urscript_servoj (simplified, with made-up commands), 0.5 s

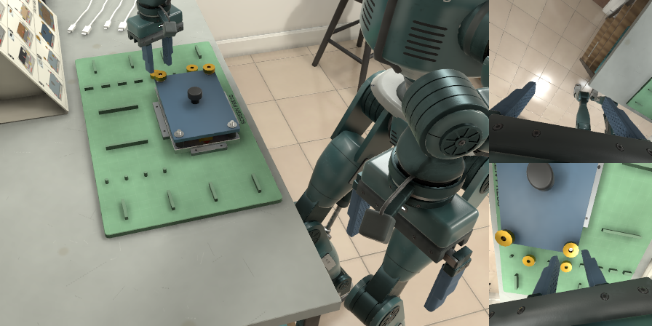R joints 63 85 -73 111 -96 82 111, 368 -423 90, 0 0 -100, 100 9 0, 37. L joints 124 53 -110 83 -71 100 -152, 489 343 319, 0 0 -100, 0 -100 0, 110. Torso joints 385. Base. Camera 864 553 842, -44 -57 -70, -81 58 3
right: servoj([1.0995, 1.4846, -1.2741, 1.9404, -1.6711, 1.4250, 1.9341])
right: rq_move(169)
left: servoj([2.1692, 0.9256, -1.9228, 1.4504, -1.2398, 1.7491, -2.6498])
left: rq_move(0)
set_torso([0.385])
set_base([0.000, 0.000, 0.0000])

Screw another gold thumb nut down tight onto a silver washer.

right: servoj([1.0523, 1.5785, -1.2532, 1.8826, -1.6297, 1.3786, 0.8231])
